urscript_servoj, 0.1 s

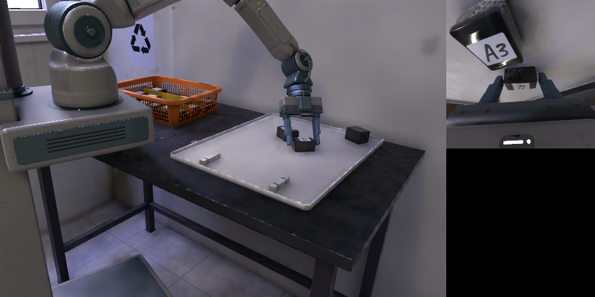R joints -7 63 -31 87 -6 45 112, 559 -237 29, -26 -48 -84, 88 -48 0, 66. Torso joints 522. Base. Camera -159 -853 379, 54 75 -38, 82 -58 3
servoj([-0.1251, 1.0968, -0.5397, 1.5257, -0.1056, 0.7810, 1.9617])
rq_move(101)
set_torso([0.522])
set_base([0.000, 0.000, 0.0000])

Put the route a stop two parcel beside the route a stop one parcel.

servoj([0.1530, 0.9378, -0.3005, 1.6206, 0.0367, 0.6368, 1.7019])
rq_move(90)
set_base([0.000, 0.000, -0.0005])
